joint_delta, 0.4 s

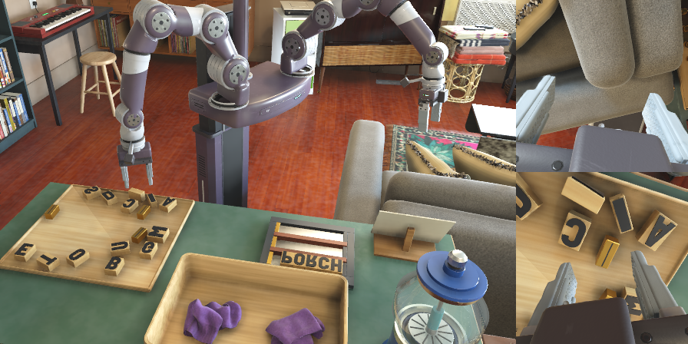R joints 105 25 41 100 0 14 108, -26 -504 120, 0 0 -100, 55 84 0, 60. L joints 6 41 6 82 1 42 -6, 568 234 258, 15 0 -99, 0 -100 0, 94. Torso joints 798. Base. Camera 974 -1157 895, -53 66 -54, 77 64 3

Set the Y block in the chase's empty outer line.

R594518511493500478741500 B500500500
